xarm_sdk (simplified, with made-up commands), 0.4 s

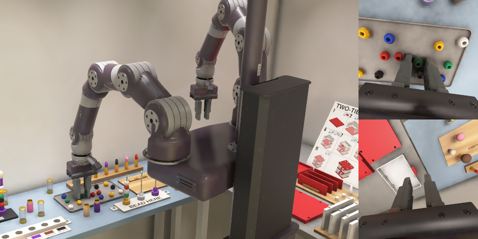R 386 -337 241, -1 0 -100, 41 91 0, 26. L 506 142 23, -1 0 -100, 22 98 0, 27. Base. Camera -883 1168 902, 64 -69 -33, -72 -69 5
right.set_servo_cartesian([386.2, -337.0, 240.6, 180.0, -0.4, 155.8])
right.set_gripper_position(232)
left.set_servo_cartesian([505.5, 141.6, 23.1, -179.9, -0.5, 167.5])
left.set_gripper_position(241)
base.move(0.0, 0.0, 0.0)

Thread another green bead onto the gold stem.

right.set_servo_cartesian([386.0, -337.1, 240.6, 180.0, -0.4, 155.8])
left.set_servo_cartesian([505.7, 140.9, 19.9, -180.0, 0.2, 167.4])
left.set_gripper_position(115)
